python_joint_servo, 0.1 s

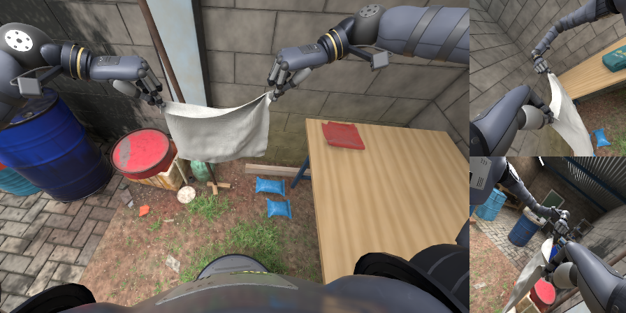R joints 120 52 -124 95 -9 58 95, 492 -137 1215, -3 42 -91, -9 90 42, 0, tips 6 43 124, 19 42 122, 6 45 63, -10 43 56, -22 42 51. L joints 66 56 -49 102 123 -67 -45, 490 143 1215, 4 -42 -90, -8 90 -43, 0, tips 12 -42 125, 17 -50 125, 6 -45 63, -10 -43 56, -22 -42 51. Torso joints 796. Base. Head -5 55. Camera 121 -7 1496, 57 -5 -82, -9 -100 0
right.servo_j([2.097, 0.906, -2.158, 1.650, -0.162, 1.018, 1.660])
right.gripper.move(0.000)
right.move_thumb(0.006, 0.043, 0.124)
right.move_index(0.019, 0.042, 0.122)
right.move_middle(0.006, 0.045, 0.063)
right.move_ring(-0.010, 0.043, 0.056)
right.move_little(-0.022, 0.042, 0.051)
left.servo_j([1.155, 0.976, -0.852, 1.787, 2.155, -1.161, -0.785])
left.gripper.move(0.000)
left.move_thumb(0.012, -0.042, 0.125)
left.move_index(0.017, -0.050, 0.125)
left.move_middle(0.006, -0.045, 0.063)
left.move_ring(-0.010, -0.043, 0.056)
left.move_little(-0.022, -0.042, 0.051)
torso.move(0.796)
base.move(0.000, 0.000, 0.000)
head.move(-0.088, 0.960)

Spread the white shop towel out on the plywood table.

right.servo_j([2.083, 0.893, -2.156, 1.626, -0.156, 1.028, 1.653])
right.move_thumb(0.016, 0.059, 0.119)
right.move_index(0.020, 0.033, 0.118)
right.move_ring(-0.011, 0.043, 0.056)
right.move_little(-0.021, 0.041, 0.051)
left.servo_j([1.157, 0.964, -0.857, 1.766, 2.153, -1.168, -0.792])
left.move_thumb(0.016, -0.061, 0.118)
left.move_index(0.020, -0.033, 0.118)
left.move_ring(-0.011, -0.043, 0.055)
left.move_little(-0.022, -0.042, 0.050)
base.move(0.016, 0.000, 0.000)
head.move(-0.085, 0.960)
